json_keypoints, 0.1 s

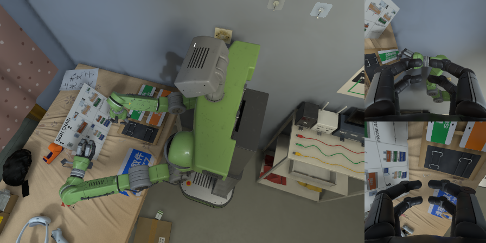R 578 16 241, 25 5 -97, -95 -20 -25, 10, tips 18 -13 131, 18 13 131, -18 13 131, -18 -13 131. L 577 221 425, 19 -98 -7, -22 -11 97, 11, tips 18 13 130, 18 -13 131, -18 -13 131, -18 13 131. Base. Camera -38 409 1416, 20 -38 -90, -94 -32 -7
{"right": {"points": [548.2, 9.8, 357.1, 592.5, 18.8, 244.9, 563.8, 12.6, 237.1], "thumb": [18.4, -13.3, 130.7], "index": [18.4, 13.1, 130.8], "middle": [-18.4, 13.2, 130.6], "ring": [-18.4, -13.2, 130.7]}, "left": {"points": [554.0, 338.3, 433.0, 573.5, 219.1, 439.7, 580.2, 222.4, 410.1], "thumb": [18.4, 13.4, 130.4], "index": [18.4, -13.1, 130.6], "middle": [-18.4, -13.1, 130.6], "ring": [-18.4, 12.8, 130.8]}, "base": [0.0, 0.0, 0.000]}

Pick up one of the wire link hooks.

{"right": {"points": [538.7, 15.6, 305.1, 584.5, 20.0, 193.3, 555.6, 17.2, 185.4], "thumb": [18.4, -13.4, 131.0], "index": [18.4, 13.2, 130.8], "middle": [-18.4, 14.0, 130.7], "ring": [-18.4, -14.0, 130.7]}, "left": {"points": [555.4, 350.6, 441.5, 574.9, 231.4, 447.9, 581.5, 234.8, 418.6], "index": [18.4, -13.0, 130.9], "middle": [-18.4, -13.0, 130.9], "ring": [-18.4, 13.0, 130.9]}, "base": [0.0, 0.1, 0.000]}
